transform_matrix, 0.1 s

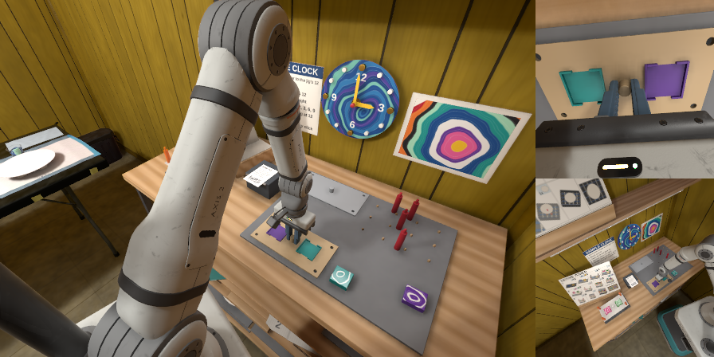R 458 152 29, 0 0 -100, -24 97 0, 16. Camera 114 -206 660, 46 63 -63, 79 -61 -4
matrix: -0.971 -0.240 0.001 0.458 -0.240 0.971 0.005 0.152 -0.002 0.004 -1.000 0.029; gripper: 0.016

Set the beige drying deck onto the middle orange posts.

matrix: -0.969 -0.249 0.001 0.458 -0.249 0.969 0.005 0.153 -0.002 0.005 -1.000 0.042; gripper: 0.000
